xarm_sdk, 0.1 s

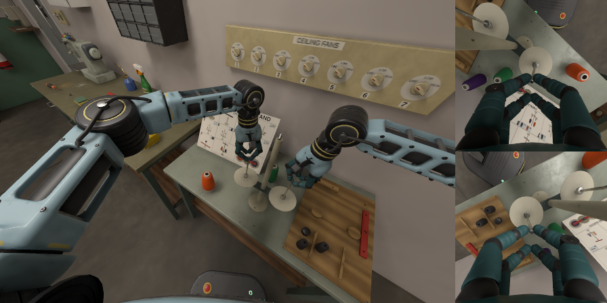R 416 -194 257, 6 11 -99, 81 58 11, 5, tips 18 -11 131, 19 10 131, -19 7 131, -19 -7 131. L 506 -40 257, -6 -10 -99, -14 99 -10, 1, tips 19 10 131, 19 -7 131, -19 -6 130, -19 6 130. Base. Camera 134 5 671, 68 6 -74, 8 -100 0
right.set_servo_cartesian([416.2, -194.0, 257.3, 173.6, -3.0, 126.0])
right.set_gripper_position(38)
right.move_thumb(18.1, -10.9, 130.9)
right.move_index(18.6, 10.3, 131.0)
right.move_middle(-18.6, 6.8, 131.2)
right.move_ring(-18.6, -6.9, 131.3)
left.set_servo_cartesian([506.2, -40.3, 256.8, -174.5, -4.1, -172.6])
left.set_gripper_position(8)
left.move_thumb(18.6, 10.3, 130.6)
left.move_index(18.6, -7.0, 130.7)
left.move_middle(-18.6, -5.8, 130.3)
left.move_ring(-18.6, 5.6, 130.4)
base.move(0.0, 0.0, 0.0)

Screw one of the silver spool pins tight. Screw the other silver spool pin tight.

right.set_servo_cartesian([406.2, -197.4, 256.6, 176.5, -5.9, 93.8])
right.set_gripper_position(0)
right.move_thumb(18.1, 4.9, 123.9)
right.move_index(18.6, -13.4, 119.0)
right.move_middle(-18.6, -12.7, 119.1)
right.move_ring(-18.6, 12.6, 119.2)
left.set_servo_cartesian([504.1, -51.3, 258.2, -172.9, -0.5, -205.1])
left.set_gripper_position(0)
left.move_thumb(18.5, -5.6, 123.1)
left.move_index(18.6, 16.8, 116.9)
left.move_middle(-18.6, 16.8, 116.7)
left.move_ring(-18.6, -17.0, 116.7)
base.move(-0.2, -0.1, 0.0)
